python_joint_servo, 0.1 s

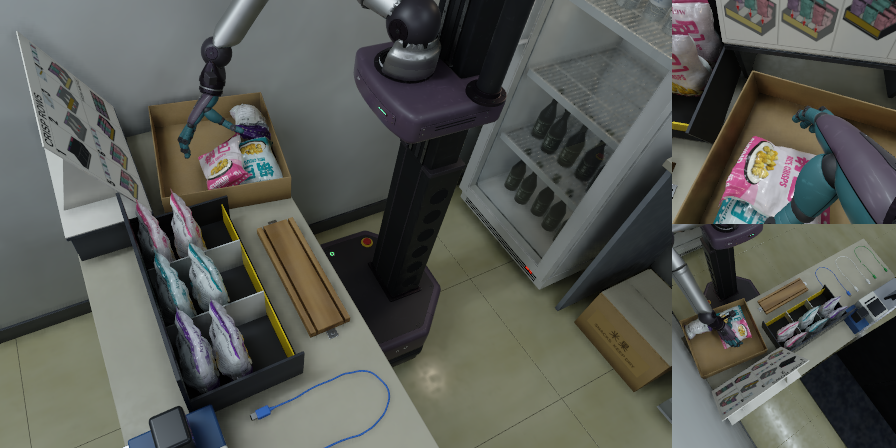R joints 67 75 37 90 -19 24 -15, 473 -190 946, -26 51 -82, 92 -13 -37, 96, tips 15 -32 111, 21 125 111, 4 126 112, -12 126 108, -29 119 90. Torso joints 918. Base. Camera 683 838 1896, -32 -55 -77, -90 42 8
arm.servo_j([1.163, 1.318, 0.651, 1.564, -0.333, 0.422, -0.256])
arm.gripper.move(0.096)
arm.move_thumb(0.015, -0.032, 0.111)
arm.move_index(0.021, 0.125, 0.111)
arm.move_middle(0.004, 0.126, 0.112)
arm.move_ring(-0.012, 0.126, 0.108)
arm.move_little(-0.029, 0.119, 0.090)
torso.move(0.918)
base.move(0.000, 0.000, 0.000)

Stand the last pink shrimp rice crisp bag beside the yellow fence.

arm.servo_j([1.142, 1.403, 0.621, 1.481, -0.325, 0.456, -0.258])
arm.move_ring(-0.012, 0.126, 0.109)
arm.move_little(-0.030, 0.121, 0.088)
